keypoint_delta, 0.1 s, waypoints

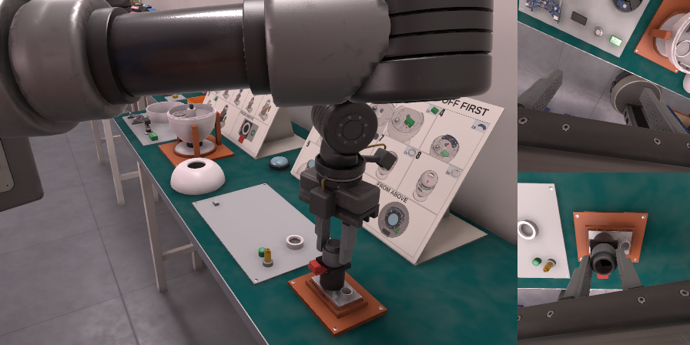R 107 404 544, 0 100 0, 67 0 -75, 34. L -379 262 1229, 0 100 0, 63 0 -78, 110. Camera 1315, -1 45 90, 100 2 0

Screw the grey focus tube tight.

R500499500493500510508500491 L500500500
